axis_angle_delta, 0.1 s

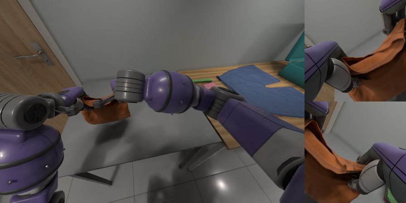R 507 62 966, 21 11 -97, 94 26 24, 3, tips 17 39 124, 24 57 125, 4 57 125, -12 52 122. L 489 188 965, 24 -6 -97, -97 2 -24, 1, tips 13 -40 124, 17 -58 126, 2 -56 125, -12 -50 121. Base. Head -11 47. Camera 174 -15 1284, 67 -14 -73, -20 -98 0

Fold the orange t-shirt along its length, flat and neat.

right position: -0.8 -2.4 -0.2; rotation: -0.03 0.72 -0.70 2.9; gripper: 0.0; thumb: 0.2 3.0 -1.5; index: -0.4 -1.7 -0.8; middle: 0.0 -0.9 -0.5; ring: -0.1 0.0 -0.1
left position: -0.4 -2.3 -0.2; rotation: -0.08 0.62 -0.78 2.5; gripper: 0.0; thumb: 0.5 -2.9 -1.5; index: 0.3 2.0 -0.9; middle: 0.2 1.0 -0.5; ring: 0.0 0.0 0.0
base: 0.0 0.0 0.0
head: 0.1 0.0
